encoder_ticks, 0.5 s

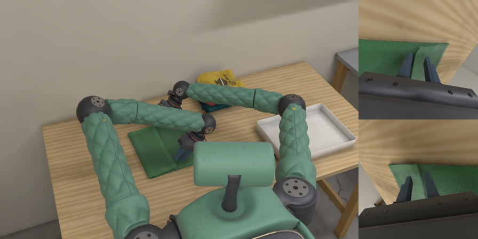R joints 82 36 -91 88 108 -58 -139, 870 -48 45, 0 58 -82, 5 -82 -58, 28. L joints 103 7 -116 105 99 -99 96, 621 -61 45, 0 58 -82, -5 82 58, 28. Torso joints 587. Base. Camera -486 340 1389, 69 -25 -68, -35 -94 -1
2985,2461,1018,3047,3282,1387,464,28,3217,2125,731,3240,3170,924,3142,28,587,0,0,2048

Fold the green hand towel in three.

3065,2470,961,3061,3246,1306,511,28,3216,2143,797,3246,3170,983,3142,28,581,0,0,2048
